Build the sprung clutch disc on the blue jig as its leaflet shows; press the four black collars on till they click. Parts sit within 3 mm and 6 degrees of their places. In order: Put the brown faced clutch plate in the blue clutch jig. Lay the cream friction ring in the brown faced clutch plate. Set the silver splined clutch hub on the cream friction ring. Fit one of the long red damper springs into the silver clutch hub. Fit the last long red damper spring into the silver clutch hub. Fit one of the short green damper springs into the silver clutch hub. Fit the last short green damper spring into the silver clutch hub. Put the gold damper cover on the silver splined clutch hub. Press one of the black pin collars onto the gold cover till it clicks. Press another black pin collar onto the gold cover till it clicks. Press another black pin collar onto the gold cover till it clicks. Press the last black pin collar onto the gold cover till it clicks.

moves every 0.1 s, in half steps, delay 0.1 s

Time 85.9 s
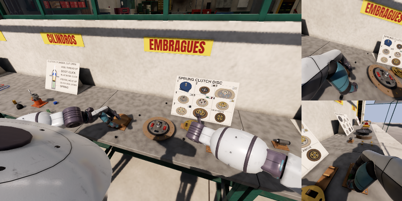C535 R585672383515587547595501468009t521537653i523579655m508554586e617601279 L443649407571571500501499400027t521474653i522409655m509445593e301620329

R500498500m500500497
R500490500m500501497
R500476500e500486500
R496454502e500478500
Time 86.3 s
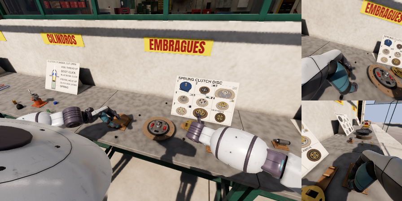C535 R585672383515587547595501468009t521537653i523579655m508554582e617601279 L443649407571571500501499400027t521474653i522409655m509445593e301620329

R488436507498502501500e498476508
R460438524492502502500e485474544
R431456540487500505500e468476583
R407472555480500506500
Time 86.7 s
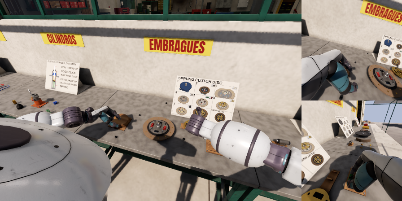C535 R582661384515588546595501467010t521537653i523579655m508555581e617596282 L443649407571571500501499400027t521474653i522409655m509445593e301620329

R397482558479500507500
R394488560479500507500e435492619
R394488557480500506500e429472613
R394484557481500508500e420442609
